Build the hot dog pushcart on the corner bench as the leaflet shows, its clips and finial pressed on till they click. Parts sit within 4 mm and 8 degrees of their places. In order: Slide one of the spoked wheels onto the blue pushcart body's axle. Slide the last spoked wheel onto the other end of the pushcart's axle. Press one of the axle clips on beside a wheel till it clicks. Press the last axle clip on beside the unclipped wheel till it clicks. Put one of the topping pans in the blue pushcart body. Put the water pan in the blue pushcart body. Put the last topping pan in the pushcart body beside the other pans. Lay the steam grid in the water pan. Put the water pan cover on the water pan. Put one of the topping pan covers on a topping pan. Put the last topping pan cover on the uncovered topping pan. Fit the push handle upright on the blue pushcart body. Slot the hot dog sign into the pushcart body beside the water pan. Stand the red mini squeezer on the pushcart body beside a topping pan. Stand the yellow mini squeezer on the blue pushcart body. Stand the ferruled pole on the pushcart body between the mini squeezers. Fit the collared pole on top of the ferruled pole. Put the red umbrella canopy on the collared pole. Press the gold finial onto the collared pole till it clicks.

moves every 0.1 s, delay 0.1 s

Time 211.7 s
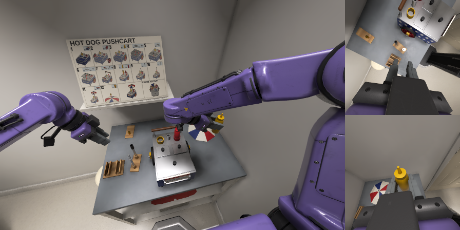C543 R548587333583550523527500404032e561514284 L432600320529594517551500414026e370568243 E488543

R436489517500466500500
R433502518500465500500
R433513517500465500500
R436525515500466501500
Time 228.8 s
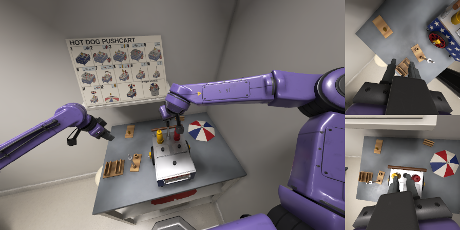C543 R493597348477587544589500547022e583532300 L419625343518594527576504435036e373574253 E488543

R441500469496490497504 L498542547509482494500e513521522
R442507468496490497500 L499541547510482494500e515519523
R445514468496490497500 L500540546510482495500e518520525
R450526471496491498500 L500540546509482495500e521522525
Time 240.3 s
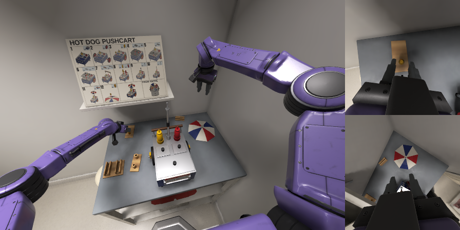C543 R544586386514597520579501439037e579535303 L419661384509581558599500484036e392593274 E488543

R513563509500508500500
R513562509499508500500
R513563508499508501500
R513563509499508501500
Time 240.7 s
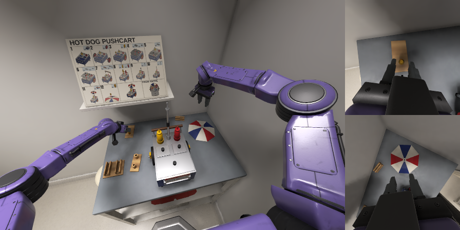C543 R548609390516597518573501431037e582545308 L419661384509581558599500484036e392593274 E488543

R513563509499508501500
R513563509499508501500
R513563509500508501500
R513563509500508501500
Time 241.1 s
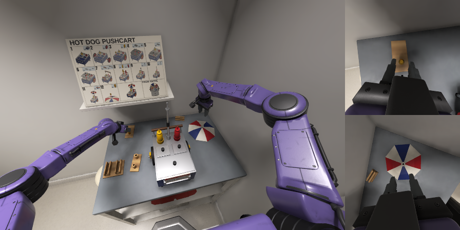C543 R553632393516598514565500424037e581556313 L419661384509581558599500484036e392593274 E488543

R512561509500508500500
R509544506500506500500
R504523503
hold
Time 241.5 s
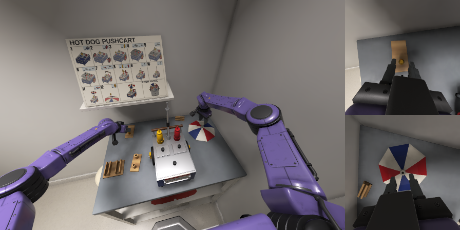C543 R558654396517598511557499418037e577570317 L419661384509581558599500484036e392593274 E488543

R500500500
hold
hold
R500509500
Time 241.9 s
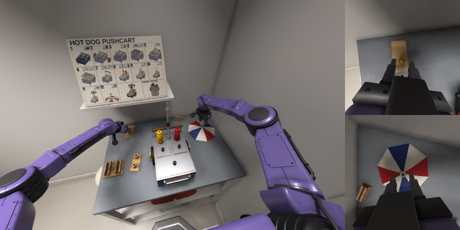C543 R558655396517598512557500418037e577571317 L419661384509581558599500484036e393593275 E488543

R501521500
R501527500
R502526500
R501521501
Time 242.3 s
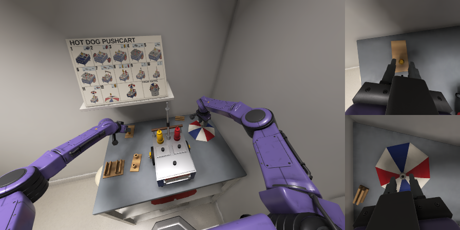C543 R558661396517598512557500418037e575575317 L419661384509581558599500484036e393593274 E488543

R501516500
R501509500
hold
R500501500
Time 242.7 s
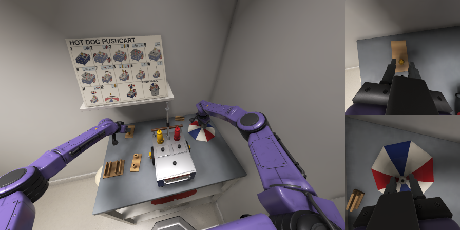C543 R559667396517598512557500418037e574579318 L419661384509581558599500484036e393593274 E488543

R500500500500500500463
hold
R500500500
hold
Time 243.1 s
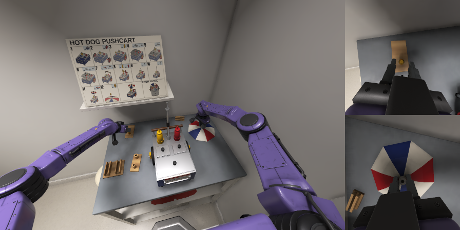C543 R559668396517598512557500418018e574579318 L419661384509581558599500484036e393593274 E488543

hold
hold
R498480496500503500500
R496459492500506500500
R495442487500509500500
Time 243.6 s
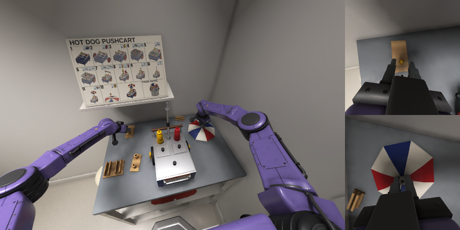C543 R558664396517598512555500417018e574578317 L419661384509581558599500484036e392593274 E488543

R494437482500511500500e515454492
R493436481499513500500e511455489
R493437481499514500500
R493438482499514500500
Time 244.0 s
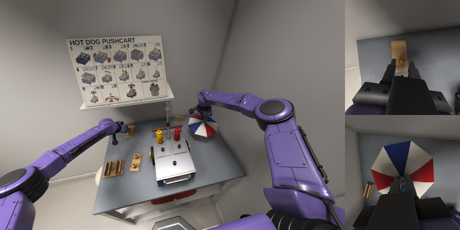C543 R556642390519598510543501410018e580562315 L419661384510581558599500484036e393593275 E488543

R492437482499513500500
R492437481499513500500
R492437481500513500500
R492437481500513500500
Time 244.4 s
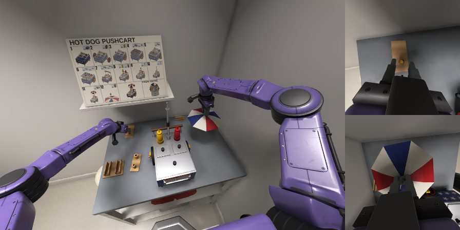C543 R553620384520598506528500404018e583549310 L419661384510581558599500484036e392593274 E488543

R492437481499513500500
R492437481499514500500
R492437482499514500500
R492437482500513499500
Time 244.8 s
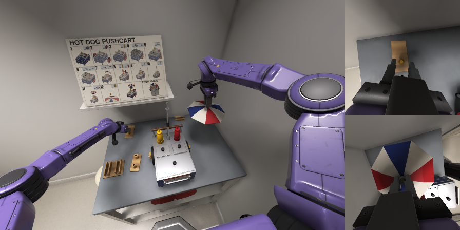C543 R550598377520598503512500401018e582538304 L419661384509581558599500484036e392593274 E488543

R492437481500513499500
R492437481500513500500
R491437481500513500500
R489438480500514500500
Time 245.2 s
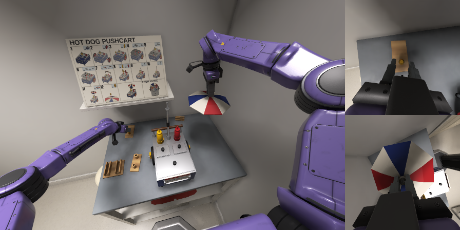C543 R548576370521598500496500400018e579529299 L419661384509581558599500484036e393593274 E488543

R486440478499515500500
R477447473499518500500
R468456468500520500500
R457471465500523499500
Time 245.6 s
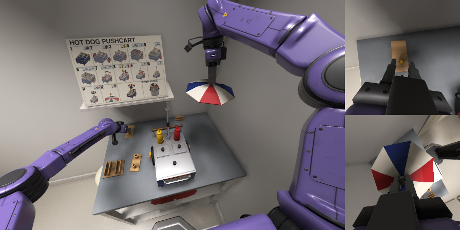C543 R542556362520598495476500403018e570522293 L419661384509581558599500484036e392593274 E488543

R450485464500524500500
R445499469499526500500
R442508477500526500500
R441516487500526500500
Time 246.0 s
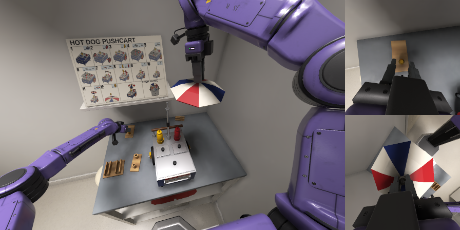C543 R524551350518598489448500414018e562518290 L419661384509581558599500484036e393593275 E488543

R442520497500525501500
R446523504500523501500
R453524508500520501500
R464524508500515500500
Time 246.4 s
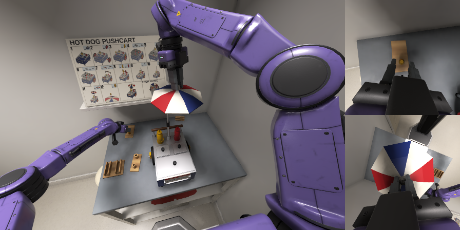C543 R504558349514598484425500434018e550523295 L419661384509581558599500484036e393593274 E488543

R476523506500510501500
R488523503
R496522501e506503505
R500515500500501500500
